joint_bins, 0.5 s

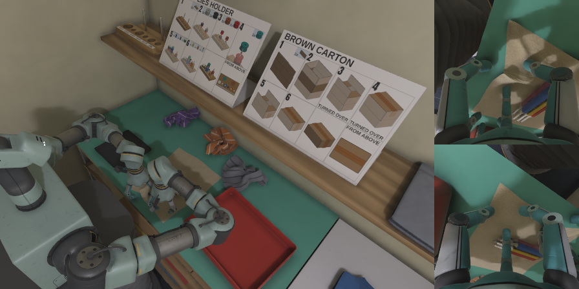R joints 75 20 -84 118 -143 120 146, 382 -36 37, -1 0 -100, 1 100 0, 50, tips 0 -33 147, 28 16 147, -29 16 147. L joints 68 32 -82 128 -150 122 111, 362 106 14, 1 0 -100, 51 86 1, 62, tips 0 41 146, 33 -19 145, -33 -19 146. Torso joints 294. Base. Camera 47 -579 1043, 53 46 -71, 70 -71 6

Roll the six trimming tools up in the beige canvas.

128 128 128 128 128 128 128 90 128 128 128 128 128 128 128 128 128 128 128 128 128 128 128 128 129 128 126 128 125 130 128 132 130 128 128 128 128 128
